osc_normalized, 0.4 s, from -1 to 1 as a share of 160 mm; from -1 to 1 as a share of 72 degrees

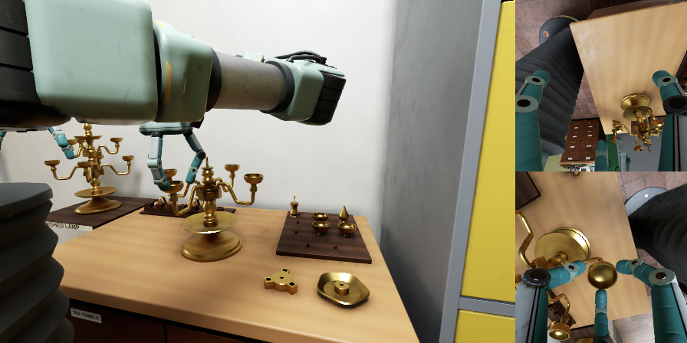R 344 -237 1101, 3 -2 -100, -37 93 -3, 47, tips 0 -32 146, 28 15 146, -27 15 146. L 430 73 1153, -14 -28 -95, 99 4 -15, 142, tips 0 82 147, 71 -41 147, -71 -41 147. Base. Camera -133 -394 1198, 98 -2 -18, -3 -100 -2

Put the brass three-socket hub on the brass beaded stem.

[-0.105, -0.383, -0.017, 0.006, 0.003, -0.055, 0.29, 0.000, -0.009, 0.000, 0.000, 0.000, 0.000, -0.008, 0.004, 0.000, 0.001, 0.004, 0.000, 0.000, 0.000, 0.000, -1.00, 0.000, 0.000, 0.000, 0.000, 0.000, 0.000, 0.000, 0.000, 0.000, 0.000, 0.000, 0.000]
